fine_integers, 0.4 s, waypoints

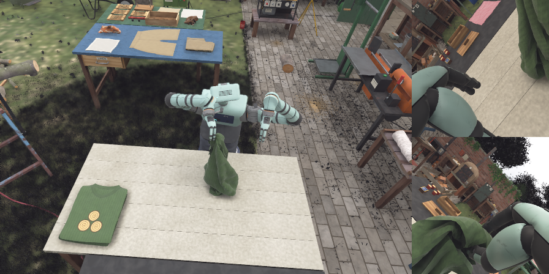R 642 3 385, 44 13 -89, 85 26 46, 4, tips 15 36 102, 17 53 106, 2 51 105. L 495 267 325, 0 0 -100, -100 0 0, 81, tips 13 10 103, 18 -89 104, 3 -90 105. Base. Camera 1564 105 1372, -68 -10 -73, -19 98 4
64152,287,38463,16728,22453,5436,375,1453,3554,10198,1699,5281,10599,160,5097,10530,49526,26697,32481,22206,-22185,4,8060,1269,1032,10331,1783,-8903,10426,347,-8953,10525,0,0,0

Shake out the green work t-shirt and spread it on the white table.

65456,289,45972,15750,21490,7188,0,1887,6712,8125,1643,2317,9059,374,3700,9811,49522,26685,32490,22213,-22193,6,8060,1269,1032,10331,1784,-8903,10426,347,-8953,10525,0,0,0
